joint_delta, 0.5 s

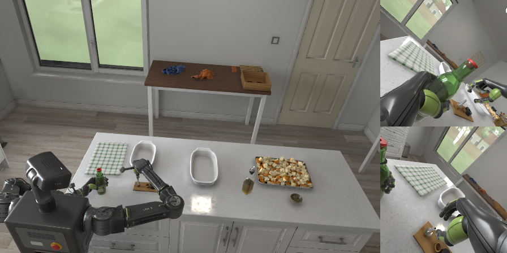R joints 77 68 -74 116 68 -57 29, 499 -243 114, 10 4 -99, 91 39 11, 29, tips 15 25 125, 24 69 125, 6 69 125, -10 40 66, -22 39 59. L joints 58 33 -101 119 138 54 7, 433 -71 76, 26 -96 -9, -97 -26 -2, 17, tips 15 -33 122, 21 -70 124, 4 -60 124, -12 -65 121, -27 -81 109. Torso joints 447. Base. Camera -673 -597 1367, 81 4 -59, 9 -99 6

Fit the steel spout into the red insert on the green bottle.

R477502493500475523508501t500500500i500500500m500500500r500500501l500500501 L500500500500502499501485t501477492i500510498m500506498r500504499l501500500 B500500500
